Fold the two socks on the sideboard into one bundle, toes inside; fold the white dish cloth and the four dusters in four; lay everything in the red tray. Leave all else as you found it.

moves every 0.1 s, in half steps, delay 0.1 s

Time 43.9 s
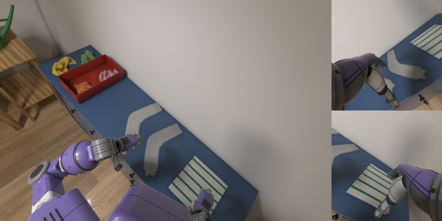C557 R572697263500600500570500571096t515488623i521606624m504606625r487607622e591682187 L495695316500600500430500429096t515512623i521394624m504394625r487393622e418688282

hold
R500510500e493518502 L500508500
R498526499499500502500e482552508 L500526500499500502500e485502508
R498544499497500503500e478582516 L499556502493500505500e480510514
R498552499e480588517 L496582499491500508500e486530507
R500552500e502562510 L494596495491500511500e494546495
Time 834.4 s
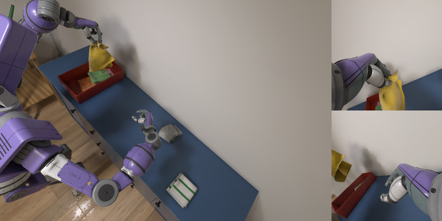C557 R496704371424544547553500585015t515526624i515568626m506543574r490540566e476683269 L445637429531595496435518426000t515463625i524448626m507448626r490457556e361642440

R491500508505504507500 L525504474500502500500e518490492
R491500508505504507500 L525504474
R492500509503504505500 L525504474498502499500
R489502509503504505500 L528506474
R489502509505504507500 L527504475500502500500
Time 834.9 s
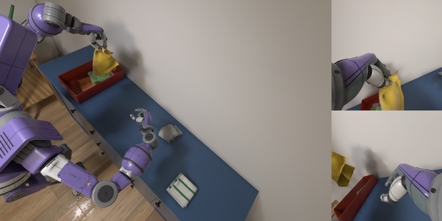C557 R494704374423538552556500583015t515526624i515568626m506543574r490540566e475684268 L453638422531595495434517427000t515463625i524448626m507448626r490457556e367640437

R491502508505504507500 L524504476
R495500506 L514502483
hold
hold
hold
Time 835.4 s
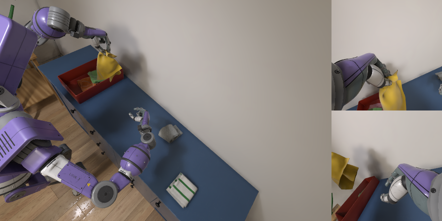C557 R493704375423535554557500582015t515526624i515568626m506543574r490540566e475685268 L456639418531595495434518427000t515463625i524448626m507448626r490457556e371639435

L500500500500502500500
hold
hold
hold
hold
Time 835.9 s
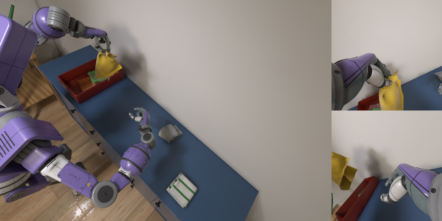C557 R493704375423535554557500582015t515526624i515568626m506543574r490540566e475685268 L456639418531595495433518428000t515463625i524448626m507448626r490457556e370640435

hold
hold
hold
hold
hold
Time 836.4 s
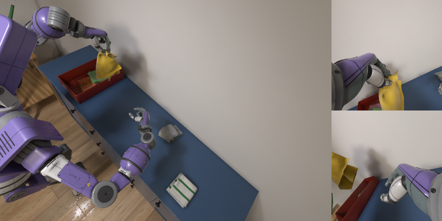C557 R493704375423535554557500582015t515526624i515568626m506543574r490540566e475685268 L456639418531595495433518428000t515463625i524448626m507448626r490457556e370640435

hold
hold
hold
hold
hold
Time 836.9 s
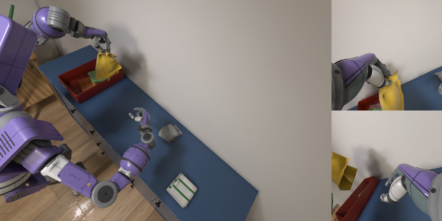C557 R493704375423535554557500582015t515526624i515568626m506543574r490540566e475685268 L456639418531595495433518428000t515463625i524448626m507448626r490457556e370640435

hold
hold
hold
hold
hold
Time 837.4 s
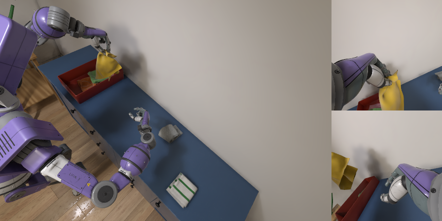C557 R493704375423535554557500582015t515526624i515568626m506543574r490540566e475685268 L456639418531595495433518428000t515463625i524448626m507448626r490457556e370640435

hold
hold
hold
hold
hold
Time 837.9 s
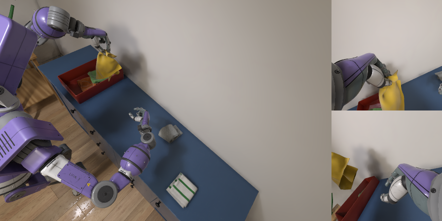C557 R493704375423535554557500582015t515526624i515568626m506543574r490540566e475685268 L456639418531595495433518428000t515463625i524448626m507448626r490457556e370640435

hold
hold
hold
hold
hold
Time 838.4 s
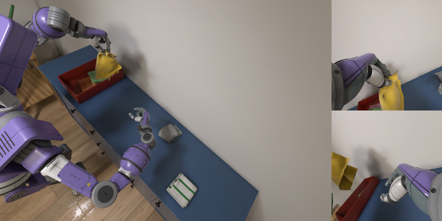C557 R493704375423535554557500582015t515526624i515568626m506543574r490540566e475685268 L456639418531595495433518428000t515463625i524448626m507448626r490457556e370640435

R495482509499502507500 L502500501500510500500
R491464519498504514500e507484504 L502500501500520500500
R490456523497504519500 L500500503500524500500
R490456523497506519500 L499500502500526500500
R492456522498506517500 L499500502500526500500
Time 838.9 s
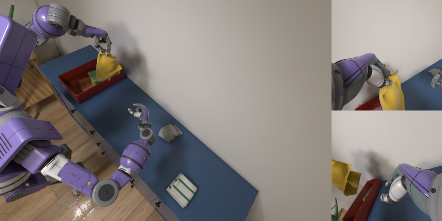C557 R491696379421527555559508580015t515526624i515568626m506543574r490540566e476683269 L456639418529595490423517438000t515463625i524448626m507448626r490457556e369641436

R490458521498506517500 L502500501500524500500
R490456521497506519500 L502500501500524500500
R492456522497504519500 L500500503500524500500
R492458522498504517500 L500500503498524499500
R489458522498506517500 L502500501498524499500
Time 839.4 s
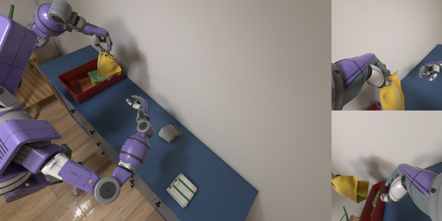C557 R488684385420515559560520577015t515526624i515568626m506543574r490540566e478680271 L456639419526595484411517457000t515463625i524448626m507448626r490457556e368645438

R486464522497506513500 L500500500500522500500
R484474521496504510500 L500500500500518500500
R483476522498504509500 L500500500500518500500
R485480524498506509500 L500500500500516500500
R485478524498506509500 L500500500500516500500
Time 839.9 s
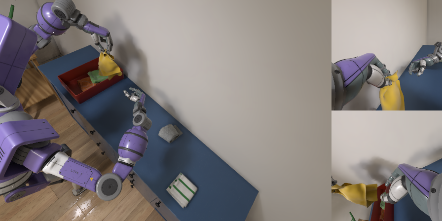C557 R484675391422508562561528574015t515526624i515568626m506543574r490540566e480678274 L456639418523595479405518475000t515463625i524448626m507448626r490457556e368647438

R483478522498504509500 L502500501500516500500
R483478522498504509500 L502500501500518500500
R483478522498504509500 L500500500500518500500
R483478522498506509500e508484512 L500500500500516500500
R484480521499506507500e508484512 L500500500500514500500
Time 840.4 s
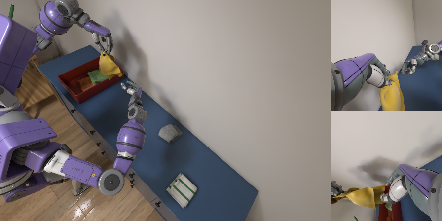C557 R480669398424502565562535570015t515526624i515568626m506543574r490540566e482676277 L456639418520595476402518491000t516463625i524448626m507448626r490457556e369649438

R491486511 L502500501500510500500
R497496503500500503500
hold
R500500500500500500500
hold
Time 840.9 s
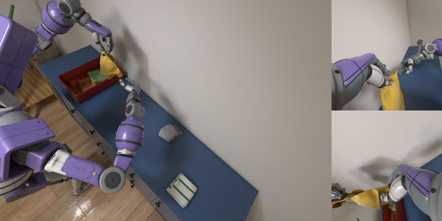C557 R478667400425500567562537569015t515526624i515568626m506543574r490540566e483674279 L456639418518595475402518496000t516463625i524448626m507448626r490457556e370649437

hold
hold
hold
hold
hold
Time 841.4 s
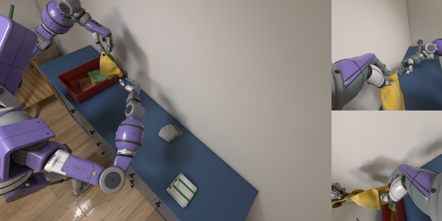C557 R478667400426500567562537569015t515526624i515568626m506543574r490540566e483674279 L456639419518595475402518496000t516463625i524448626m507448626r490457556e370649437

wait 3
R495498509499498502500
R491496519499496504500
R489496522498494506500
R490496521498496506500
R491496519498496506500
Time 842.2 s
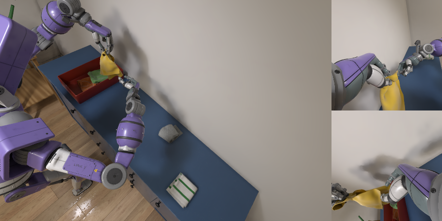C557 R476666404423499564559540571015t515526624i515568626m506543574r490540566e484675283 L456639419518595475402518496000t516463625i524448626m507448626r490457556e370649437

R491496519499496504500
R490496518
R485498514
R484498512
R485498511
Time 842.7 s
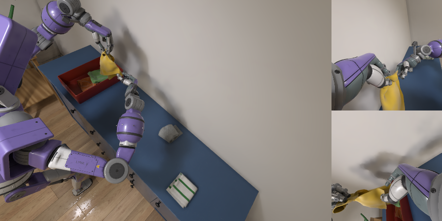C557 R473665408422497563556542571015t515526624i515568626m506543574r490540566e485675288 L456639419518595475402518496000t516463625i524448626m507448626r490457556e370649437

R487498512
R485498514
R484498512
R486498509
R492498506
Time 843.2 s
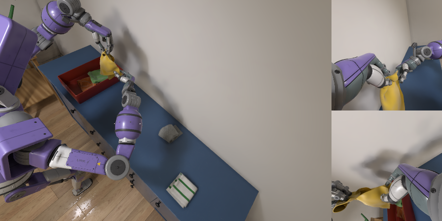C557 R469664412422497563556542571015t515526624i515568626m506543574r490540566e485675291 L456639419518595475402518496000t516463625i524448626m507448626r490457556e370649437

hold
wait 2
R497500500t500505500i500494500
hold
R497500500t500505500i500494500
Rt500504500i501494500
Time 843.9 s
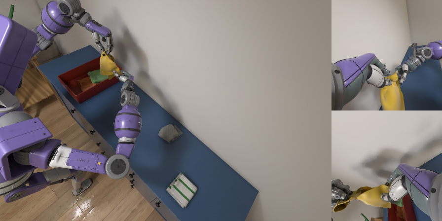C557 R468664412422497563556542571008t515530624i515563626m506543574r490540566e485675291 L456639419518595475402518496000t516463625i524448626m507448626r490457556e370649437

Rt500504500i501494500
Rt500504500i501494500
Rt500504500i501494500
Rt500504500i501494500
Rt500504500i501494499
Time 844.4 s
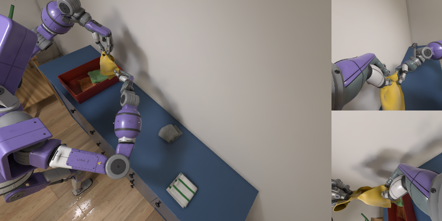C557 R468664412422497563556542571000t515535624i517555626m506543574r490540566e485675291 L456639419518595475402518496000t516463625i524448626m507448626r490457556e370649437

Rt500505500i501494498
Rt500505500i501494498
Rt500506500i500495499
Rt500506499i500497499
Rt501514495i502488495m500500498r500500499
